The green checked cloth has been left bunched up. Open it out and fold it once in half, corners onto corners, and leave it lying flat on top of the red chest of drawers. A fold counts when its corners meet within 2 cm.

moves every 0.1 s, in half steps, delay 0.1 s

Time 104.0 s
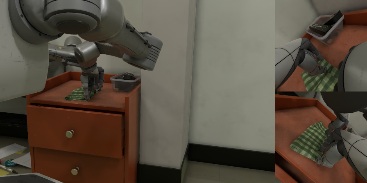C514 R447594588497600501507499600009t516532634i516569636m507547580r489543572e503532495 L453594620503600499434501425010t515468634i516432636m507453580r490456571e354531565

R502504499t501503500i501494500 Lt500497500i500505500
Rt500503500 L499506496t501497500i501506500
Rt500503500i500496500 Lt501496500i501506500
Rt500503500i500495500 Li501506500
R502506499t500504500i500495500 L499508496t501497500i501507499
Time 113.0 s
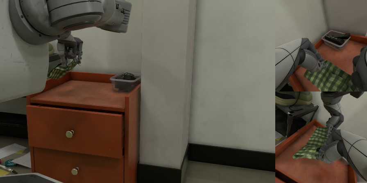C514 R422562597496600501518499598000t517542634i518555635m507548568r489547560e480506508 L430562628521595477427500432000t517458634i518444636m507452568r489454560e334511565

Rt506540478 Lt505460479
Rt506540478 Lt505460479
Rt506540478 Lt505460479
Rt506540478 Lt505460478
Rt506540478 Lt505460478
Rt506540478 Lt505460478
Rt506540478 Lt505460479
Rt506540478 Lt505460479
Rt506540478 Lt505460478
Rt506540478 Lt505460478
Rt506540478 Lt505460478
Rt506540478 Lt505460479
Rt506540478 Lt505460479
Rt506540478 Lt505460478
Rt506540478 Lt505460478
Rt506540478 Lt505460478
Rt506540478 Lt505460479
Rt506540478 Lt505460479
Rt506540478 Lt505460478
Rt506540478 Lt505460478
Rt505540478 Lt505460478
Rt505540478 Lt505460479
Rt506540478 Lt505460479
Rt505540478 Lt505460478
Rt505540478 Lt505460478
Rt505540478 Lt505460479
Rt505540478 Lt505460479
Rt505540478 Lt505460478
Rt505540478 Lt505460478
Rt505540478 Lt505460479
Rt505540478 Lt505460479
Rt505540478 Lt505460478
Rt505540478 Lt505460478
Rt505540478 Lt505460479
Rt505540478 Lt505460479
Rt505540478 Lt505460478
Rt505540478 Lt505460478
Rt505540478 Lt505460479
Rt505540478 Lt505460479
Rt505540478 Lt505460478
Rt506540478 Lt505460478
Rt506540478 Lt505460479
Rt505540478 Lt505460479
Rt505540478 Lt505460478
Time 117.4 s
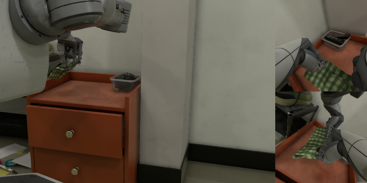C514 R422562597496600501518499598000t517541634i518554635m507548568r489547560e480506508 L430562628521595477427500432000t517458634i518444636m507452568r489454560e334511565

Rt505540478 Lt505460478
Rt505540478 Lt505460479
Rt505540478 Lt505460479
Rt505540478 Lt505460478
Rt505540478 Lt505460478
Rt505540478 Lt505460479
Rt505540478 Lt505460479
Rt505540478 Lt505460478
Rt505540478 Lt505460478
Rt505540478 Lt505460479
Rt505540478 Lt505460479
Rt505540478 Lt505460479
Rt505540478 Lt505460478
Rt505540478 Lt505460478
Rt505540478 Lt505460478
Rt505540478 Lt505460479
Rt505540478 Lt505460479
Rt505540478 Lt505460478
Rt505540478 Lt505460478
Rt505540478 Lt505460478
Rt505540478 Lt505460479
Rt505540478 Lt505460479
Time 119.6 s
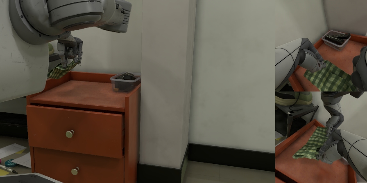C514 R422562597496600501518499598000t517541634i518554635m507548568r489547560e480506508 L430562628521595477427500432000t517458634i518444636m507452568r489454560e334511565

Rt505540478 Lt505460478
Rt505540478 Lt505460478
Rt505540478 Lt505460478
Rt505540478 Lt505460479
Rt505540478 Lt505460479
Rt505540478 Lt505460478
Rt505540478 Lt505460478
Rt505540478 Lt505460478
Rt505540478 Lt505460479
Rt505540478 Lt505460479
Rt505540478 Lt505460478
Rt505540478 Lt505460478
Rt505540478 Lt505460479
Rt505540478 Lt505460479
Rt505540478 Lt505460478
Rt505540478 Lt505460478
Rt505540478 Lt505460479
Rt505540478 Lt505460479
Rt505540478 Lt505460478
Rt505540478 Lt505460478
Rt505540478 Lt505460479
Rt505540478 Lt505460479
Rt505540478 Lt505460478
Rt505540478 Lt505460478
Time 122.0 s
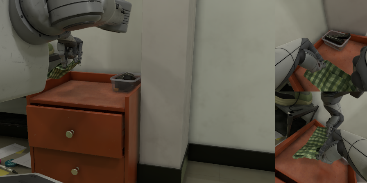C514 R422562597496600501518499598000t517541634i518554635m507548568r489547560e480506508 L430562628521595477427500432000t517458634i518444636m507452568r489454560e334511565

Rt505540478 Lt505460479
Rt505540478 Lt505460479
Rt505540478 Lt505460478
Rt506540478 L503498497t505460478
R505496496499500498500t506540478 L505496496500500497500t505460479
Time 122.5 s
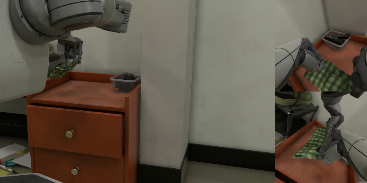C514 R422562597496600501518499598000t517541634i518554635m507548568r489547560e480506508 L431562628521595477427500432000t517458634i518444636m507452568r489454560e334511565

R513496491498500494500t506540478e497484503 L513496491500498494500t505460479
R527496485497500487500t505540478e503468503 L528494487499496490500t505460478
R537494479496500480500t505540478e508474501 L540494482500494484500t505460478
R544494478493498477500t505540478 L544494478500494482500t505460479e506520500
R541494478491498474500t505540478 L544492478499494480500t505460479e504518499
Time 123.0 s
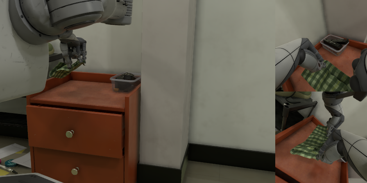C514 R431561594510599498518500598000t517541634i518554635m507548568r489547560e483500508 L439561624532592478430508429000t517458634i518444636m507452568r489454560e334514564

R538496480491500471500t505540478 L540496482496494474500t505460479e502526496
R531498484490500467500t505540478 L532502486492496470500t505460479
R526498488490500464500t505540478 L528502487493498467500t505460479
R525500489490500464500t505540478 L526500488493500467500t505460479
R522498489491500465500t505540478 L525500489494500468500t505460479
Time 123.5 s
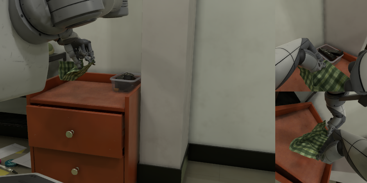C514 R441561589540591489518504598000t517541634i518554635m507548568r489547560e476495509 L449561621557578474436522426000t517458634i518444636m507452568r489454560e334522562

R521498490492500470500t505540478 L521502490495498473500t505460479
R512500492494500481500t505540478 L512500492496498483500t505460479
R506500495498500491500t505540478 L507498496498500491500t505460479
Rt505540478 L505498496t505461478
Rt505540478 Lt505461478
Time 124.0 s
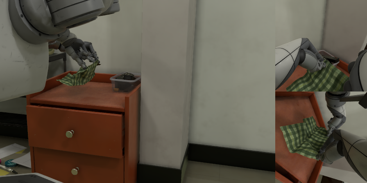C514 R444561588554583486519505598000t517541634i518554635m507548568r489547560e471494509 L453561619568568472440528425000t517458634i518444636m507452568r489454560e334528561

Rt505540478 Lt505460479
Rt505540478 Lt505461479
Rt505540478 Lt505461479
Rt505540478 Lt505461479
Rt506540478 L500496497t505461479
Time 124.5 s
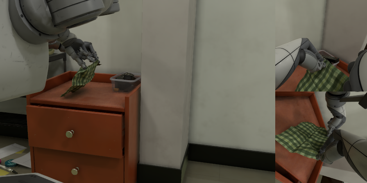C514 R444561588554583486519505598000t517541634i518554635m507548568r489547560e471494509 L453561619567568472440528425000t517458634i518444636m507452568r489454560e334528561

Rt506540478 Lt505461479
Rt505540478 Lt505461479
Rt506540478 Lt505461479
Rt506540478 Lt505461479
Rt506540478 Lt505461479
Rt506540478 Lt505461479
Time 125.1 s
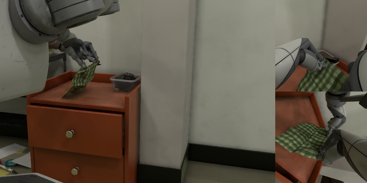C514 R444561588554583486519505598000t517541634i518554635m507548568r489547560e471494509 L453561619567568472440528425000t517458634i518444636m507452568r489454560e334528561

Rt506540478 Lt505461479
Rt506540478 Lt505461479
Rt506540478 Lt505461479
Rt506540478 Lt505461479
Rt506540478 Lt505461479
Rt506540478 L500496497t505461479
Rt506540478 Lt505461479
Rt506540478 Lt505461479
Rt506540478 Lt505461479
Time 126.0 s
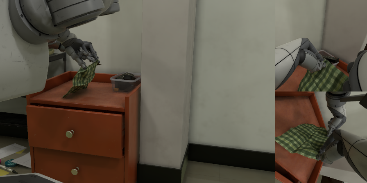C514 R444561588554583486519505598000t517541634i518554635m507548568r489547560e471494509 L453561619567568472440528425000t517458634i518444636m507452568r489454560e334528561

Rt506540478 Lt505461479
Rt506540478 Lt505461479
Rt506540478 Lt505461479
Rt506540478 Lt505461479
Rt506540478 Lt505461479
Rt506540478 Lt505461479
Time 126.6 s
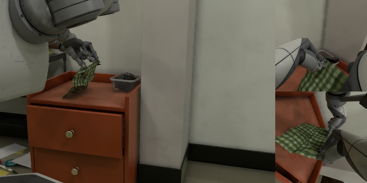C514 R444561588554583486519505598000t517541634i518554635m507548568r489547560e471494509 L453561619567568472440528425000t517458634i518444636m507452568r489454560e334528561

Rt506540478 Lt505461479
Rt506540478 Lt505461479
Rt506540478 Lt505461479
Rt506540478 Lt505461479
Rt506540478 Lt505461479
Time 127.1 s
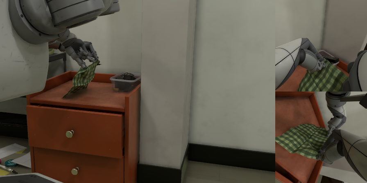C514 R444561588554583486519505598000t517541634i518554635m507548568r489547560e471494509 L453561619567568472440528425000t517458634i518444636m507452568r489454560e334528561

Rt506540478 Lt505461479
Rt506540478 Lt505461479
Rt506540478 Lt505461479
Rt506540478 Lt505461479
Rt506540478 Lt505461479
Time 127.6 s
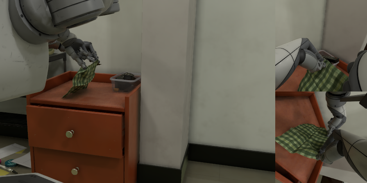C514 R444561588554583486519505598000t517541634i518554635m507548568r489547560e471494509 L453561619567568472440528425000t517458634i518444636m507452568r489454560e334528561

Rt506540478 Lt505461479
Rt506540478 Lt505461479
R500502497500500503500t506540478 L500500497501500502500t505461479
R499510498501500507500t506540478 L500508497504500507500t505461479
R496522498505500515500t506540478 L497522497506498516500t505461479
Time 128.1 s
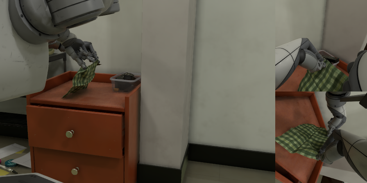C514 R444562588553584486519505598000t517541634i518554635m507548568r489547560e472495509 L453562619567569472440528425000t517458634i518444636m507452568r489454560e334528561

R495534497508500522500t506540478 L495534497508498525500t505461479
R493542495508502528500t506540478 L493542495509500529500t505461479
R496544495506502529500t506540478 L495544494510500531500t505461479
R499544496508500528500t506540478 L498544494512498532500t505461479
R502542496508500528500t506540478 L500542494512498532500t505461479
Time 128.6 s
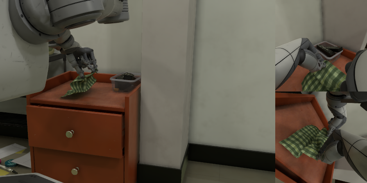C514 R442573588533594491519503598000t517541634i518554635m507548568r489547560e483503508 L450573619547585479435518427000t517458634i518444636m507452568r489454560e337526562

R503542495508500528500t506540478 L503538495512500532500t505461479
R506540495508500528500t506540478 L506538495512500532500t505461479
R507538496508500528500t506541478 L506538495513498531500t505461479e538504510
R506538495508500525500t506541478 L509534495511498528500t505461479
R508532494506500519500t506541478 L510528494509500523500t505461479
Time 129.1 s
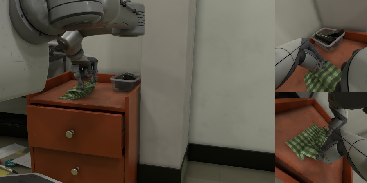C514 R442585588508600497518501598000t517541634i518554635m507548568r489547560e495513504 L450585618520597489432506427000t517458634i518444636m507452568r489454560e345528564

R513524494503500513500t506541478 L512522492508500519500t505461479
R513518494502500509500t505541478 L513518494509500513500t505461479
R515514495502500506500t506541478 L515516495506500510500t505461479
R512514495502500506500t505541478 L513514494504500507500t505461479
R510512497t505541478 L510510494504500505500t505461479
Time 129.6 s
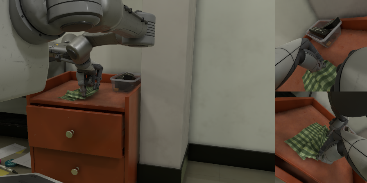C514 R445591587498600500518500598000t517541634i518554635m507548568r489547560e501518500 L453592618506600496431501427000t517458634i518444636m507452568r489454560e352530565

R507510496t505541478 L507510496503500503500t505461479
R503508497t505541478 L502508499t505461479
Rt505541478 Lt505461479
R500500497t505541478 L502500499t505461479
Rt505541478 L502500499t505461479
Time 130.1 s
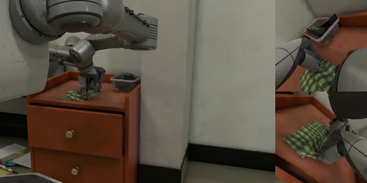C514 R446594586497600501518500598000t517541634i518554635m507548568r489547560e502519500 L454594617504600497431501427000t517458634i518444636m507452568r489454560e354531565

Rt505541478 Lt505461479
R502500499t505541478 Lt505461479
Rt505541478 Lt505461479
Rt505541478 Lt505461479
Rt505541478 Lt505461479
Rt505541478 Lt505461479
Rt505541478 Lt505461479
Rt505541478 Lt505461479
Rt505541478 Lt505461479
Rt505541478 Lt505461479
Rt505541478 Lt505461479
Rt505541478 Lt505461479
Rt505541478 Lt505461479
Rt505541478 Lt505461479
Rt505541478 Lt505461479
Rt505541478 Lt505461479
Rt505541478 Lt505461479
Rt505541478 Lt505461479
Rt505541478 Lt505461479
Rt505541478 Lt505461479
Rt505541478 Lt505461479
Rt505541478 Lt505461479
Rt505541478 Lt505461479
Rt505541478 Lt505461479
Rt505541478 Lt505461479
Rt505541478 Lt505461479
Rt505541478 Lt505461479
Rt505541478 Lt505461479
Rt505541478 Lt505461479
Rt505541478 Lt505461479
Rt505541478 Lt505461479
Rt505541478 Lt505461479
Rt505541478 Lt505461479
Rt505541478 Lt505461479
Rt505541478 Lt505461479
Rt505541478 Lt505461479
Rt505541478 Lt505461479
Rt505541478 Lt505461479
Rt505541478 Lt505461479
Rt505541478 Lt505461479
Rt505541478 Lt505461479
Rt505541478 Lt505461479
Rt505541478 Lt505461479
Rt505541478 Lt505461479
Rt505541478 Lt505461479
Rt505541478 Lt505461479
Rt505541478 Lt505461479
Rt505541478 Lt505461479
Rt505541478 Lt505461479
Rt505541478 Lt505461479
Rt505541478 Lt505461479
Rt505541478 Lt505461479
Rt505541478 Lt505461479
Rt505541478 Lt505461479
Rt505541478 Lt505461479
Rt505541478 Lt505461479
Rt505541478 Lt505461479
Rt505541478 Lt505461479
Rt505541478 Lt505461479
Rt505541478 Lt505461479
R500498497t505541478 L499498498t505461479
R500494497t505541478 L499492498t505461479
R500482500t505541478 L500480500499500498500t505461479
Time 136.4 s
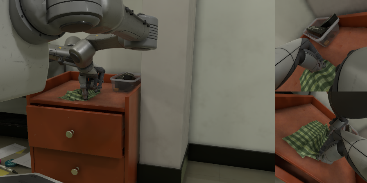C514 R446594586497600501518500598000t517541634i518554635m507548568r489547560e502519500 L454594617504600497431501427000t517458634i518444636m507452568r489454560e354531565

R498458501t505541478 L500458500496500495500t505461479
R497440500t505541478 L498440501495500494500t505461479
R499432498t505541478 L497432503494500492500t505461479
R500432500t505541478 L495430504492500494500t505461479
R498430501t505541478 L495428504492500494500t505461479
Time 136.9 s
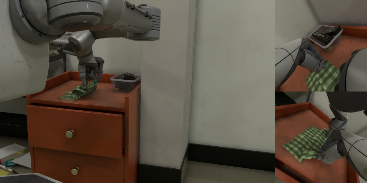C514 R446579587497600501518500598000t517541634i518554635m507548568r489547560e504510501 L454579618510599492432501427000t517458634i518444636m507452568r489454560e350524567

R491428502t505541478 L491428502495500494500t505461479e488460508
R485430505500498500500t505541478 L485430505496500495500t505461479e484458506
R480430507t505541478 L478428508496500495500t505461479
R475430508t505541478 L474430509t505461479
R472432508t505541478i508462476 L472432508497500500500t505461479
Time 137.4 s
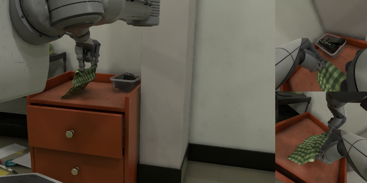C514 R441560589497600501518500598000t517541635i518554635m507548568r489547560e502499503 L449560620514598488432501427000t517458634i518444636m507452568r489454560e345513568

R471434509t505541478 L471434509497500500500t505461479
R468444512t505541478 L468442512499500498500t505461479
R461462513t505541478 L461460513499502498500t505461479
R455480512t505541478 L455478515t505461479
R451490513t505541478 L451490516t505461479
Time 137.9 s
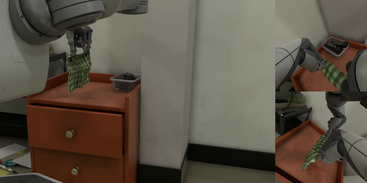C514 R431548592497600500517500598000t517541634i518554635m507548568r489547560e492492506 L439548623515598486431501428000t517458634i518444636m507452568r489454560e337505566

R451496513t505541478e445510516 L449496514t505461479
R452498515t505541478 L451498513t505461479
R461500510t505541478 L462498511t505461479
R475500505t505541478 L477500507t505461479
R488496502t505541478e481494503 L490498501t505461479
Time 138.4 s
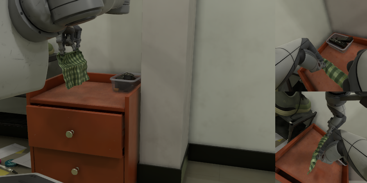C514 R420548596497600500518500598000t517541634i518554635m507548568r489547560e480493508 L428548627515598486431500428000t517458634i518444636m507452568r489454560e331503564

Rt505541478 Lt505461479
Rt505541478 L499496498t505461479
Rt505541478 Lt505461479
Rt505541478 Lt505461479
Rt505541478 Lt505461479
